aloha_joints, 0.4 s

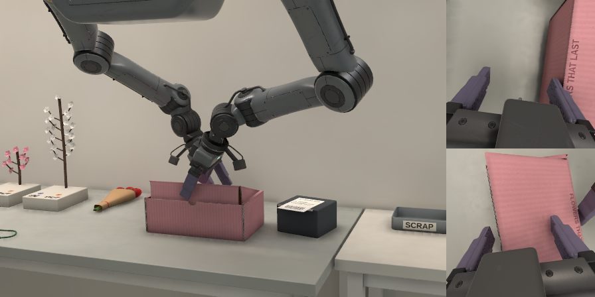R joints 23 24 -71 96 -37 -39 20, 324 63 127, 13 50 -85, 99 0 15, 92. L joints 49 19 -80 50 -51 3 18, 501 69 84, -3 -50 -87, -100 1 3, 94. Torso joints 700. Base. Camera -1055 -613 486, 91 39 -17, 39 -92 -3
[0.849, 0.325, -1.391, 0.873, -0.891, 0.053, 0.323, 1.00, 0.408, 0.417, -1.234, 1.671, -0.644, -0.677, 0.352, 0.98, 0.700, 0.000, 0.000, 0.000]

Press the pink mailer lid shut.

[0.848, 0.327, -1.390, 0.876, -0.891, 0.052, 0.324, 1.00, 0.426, 0.361, -1.177, 1.549, -0.826, -0.581, 0.463, 0.98, 0.700, 0.000, 0.000, 0.000]
